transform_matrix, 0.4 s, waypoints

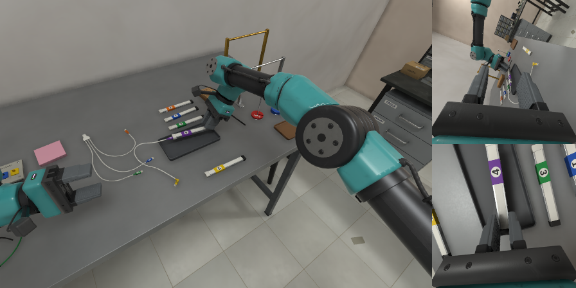R 837 -40 53, -4 50 -87, 100 8 -1, 17. L 629 307 150, 3 -100 2, -23 -3 -97, 49. Camera 287 159 575, 63 -27 -73, -34 -94 5
right matrix: -0.063 0.997 -0.043 0.837 0.863 0.076 0.499 -0.040 0.500 -0.006 -0.866 0.053; gripper: 0.017
left matrix: -0.973 -0.229 0.032 0.629 -0.027 -0.025 -0.999 0.307 0.230 -0.973 0.018 0.150; gripper: 0.049

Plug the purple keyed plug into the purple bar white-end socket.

right matrix: -0.063 0.997 -0.043 0.836 0.864 0.076 0.498 -0.040 0.500 -0.006 -0.866 0.051; gripper: 0.000
